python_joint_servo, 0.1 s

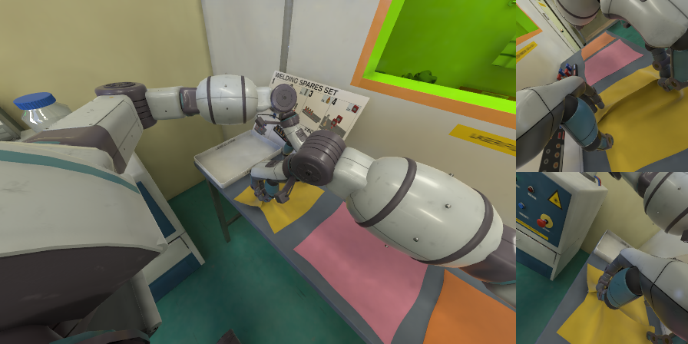R joints 106 10 -83 116 66 -65 15, 454 287 51, 1 0 -100, 0 100 0, 0, tips 22 55 150, 30 67 153, 6 66 154. L joints 100 71 -72 109 112 -67 -57, 624 302 41, 0 1 -100, -4 100 1, 64, tips 22 -16 153, 30 -100 155, 6 -100 154. Torso joints 335. Base. Head 48 45. Camera 218 60 487, 47 53 -71, 74 -67 0
right.servo_j([1.852, 0.176, -1.454, 2.031, 1.160, -1.127, 0.260])
right.gripper.move(0.000)
right.move_thumb(0.022, 0.055, 0.150)
right.move_index(0.030, 0.067, 0.153)
right.move_middle(0.006, 0.066, 0.154)
left.servo_j([1.752, 1.240, -1.249, 1.903, 1.957, -1.170, -1.003])
left.gripper.move(0.064)
left.move_thumb(0.022, -0.016, 0.153)
left.move_index(0.030, -0.100, 0.155)
left.move_middle(0.006, -0.100, 0.154)
torso.move(0.335)
base.move(0.000, 0.000, 0.000)
head.move(0.837, 0.785)

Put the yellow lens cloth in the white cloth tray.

right.move_thumb(0.024, 0.068, 0.145)
right.move_index(0.029, 0.058, 0.149)
right.move_middle(0.007, 0.060, 0.151)
left.servo_j([1.740, 1.242, -1.252, 1.906, 1.941, -1.154, -1.002])
